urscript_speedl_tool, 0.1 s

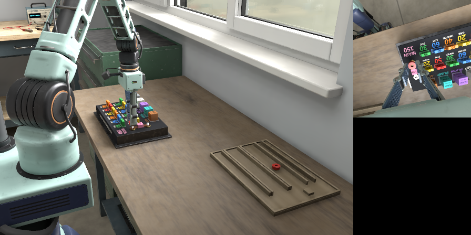R -161 552 1214, 0 100 0, -42 0 91, 24. Base. Camera 645, 0 41 91, 100 0 0

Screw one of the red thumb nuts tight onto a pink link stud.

speedl(in_tool([-0.001, 0.001, 0.019, 0.00, 0.00, 0.00]), a=5)
rq_move(214)
set_base([0.000, 0.000, 0.00])
